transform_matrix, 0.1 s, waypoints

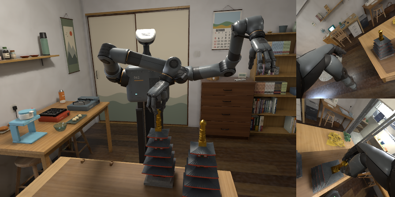R 532 59 373, 1 1 -100, 54 -84 -1, 17, tips 16 29 123, 25 64 125, 6 62 124, -13 42 57. L 497 504 545, 0 0 -100, -100 0 0, 96, tips 17 13 122, 29 -106 123, 6 -107 125, -18 -107 121. Base. Camera 1400 44 681, -96 -3 -28, -2 100 -4
right matrix: 0.842 0.539 0.007 0.532 0.539 -0.842 0.013 0.059 0.013 -0.007 -1.000 0.373; gripper: 0.017; thumb: 0.016 0.029 0.123; index: 0.025 0.064 0.125; middle: 0.006 0.062 0.124; ring: -0.013 0.042 0.057
left matrix: -0.001 -1.000 -0.001 0.497 -1.000 0.001 -0.004 0.504 0.004 0.001 -1.000 0.545; gripper: 0.096; thumb: 0.017 0.013 0.122; index: 0.029 -0.106 0.123; middle: 0.006 -0.107 0.125; ring: -0.018 -0.107 0.121
base: 0.000 0.000 0.000

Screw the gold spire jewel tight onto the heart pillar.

right matrix: 0.939 0.344 0.000 0.532 0.344 -0.939 0.003 0.058 0.001 -0.002 -1.000 0.373; gripper: 0.020; thumb: 0.016 0.028 0.123; index: 0.025 0.066 0.125; middle: 0.006 0.065 0.125; ring: -0.013 0.041 0.057
left matrix: 0.000 -1.000 0.000 0.497 -1.000 0.000 0.000 0.504 0.000 0.000 -1.000 0.546
